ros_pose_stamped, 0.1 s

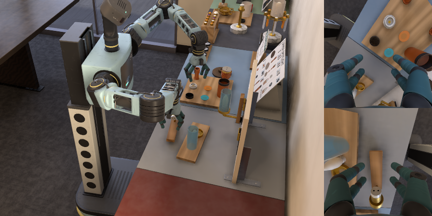R 339 -76 845, -1 0 -100, -100 1 1, 55, tips 19 -36 131, 19 36 131, -19 36 131, -19 -36 131. L 421 233 929, 0 0 -100, 84 54 0, 64, tips 19 40 131, 19 -40 131, -19 -39 131, -19 40 131. Base. Camera 522 -1340 1950, -14 77 -62, 98 18 0
right_pose: {position: {x: 0.3387, y: -0.0761, z: 0.8446}, orientation: {x: 0.705, y: -0.710, z: -0.003, w: 0.005}}
right_gripper: {position: 0.0553}
right_thumb: {thumb_x: 0.0186, thumb_y: -0.0358, thumb_z: 0.1310}
right_index: {index_x: 0.0186, index_y: 0.0357, index_z: 0.1312}
right_middle: {middle_x: -0.0186, middle_y: 0.0357, middle_z: 0.1312}
right_ring: {ring_x: -0.0186, ring_y: -0.0357, ring_z: 0.1312}
left_pose: {position: {x: 0.4211, y: 0.2330, z: 0.9294}, orientation: {x: 0.481, y: 0.877, z: -0.001, w: 0.001}}
left_gripper: {position: 0.0637}
left_thumb: {thumb_x: 0.0186, thumb_y: 0.0398, thumb_z: 0.1312}
left_index: {index_x: 0.0186, index_y: -0.0401, index_z: 0.1310}
left_middle: {middle_x: -0.0186, middle_y: -0.0395, middle_z: 0.1314}
left_ring: {ring_x: -0.0186, ring_y: 0.0396, ring_z: 0.1314}
base: {forward: 0.0000, left: 0.0000, turn_left: 0.000}

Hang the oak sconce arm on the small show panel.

right_pose: {position: {x: 0.3398, y: -0.0766, z: 0.8332}, orientation: {x: 0.704, y: -0.710, z: 0.000, w: 0.003}}
right_gripper: {position: 0.0555}
right_thumb: {thumb_x: 0.0186, thumb_y: -0.0360, thumb_z: 0.1310}
right_index: {index_x: 0.0186, index_y: 0.0361, index_z: 0.1312}
right_middle: {middle_x: -0.0186, middle_y: 0.0361, middle_z: 0.1312}
right_ring: {ring_x: -0.0186, ring_y: -0.0361, ring_z: 0.1312}
left_pose: {position: {x: 0.4210, y: 0.2335, z: 0.9302}, orientation: {x: 0.482, y: 0.876, z: 0.000, w: 0.002}}
left_thumb: {thumb_x: 0.0186, thumb_y: 0.0399, thumb_z: 0.1303}
left_index: {index_x: 0.0186, index_y: -0.0399, index_z: 0.1314}
left_middle: {middle_x: -0.0186, middle_y: -0.0407, middle_z: 0.1315}
left_ring: {ring_x: -0.0186, ring_y: 0.0400, ring_z: 0.1314}
base: {forward: -0.0001, left: -0.0001, turn_left: 0.000}
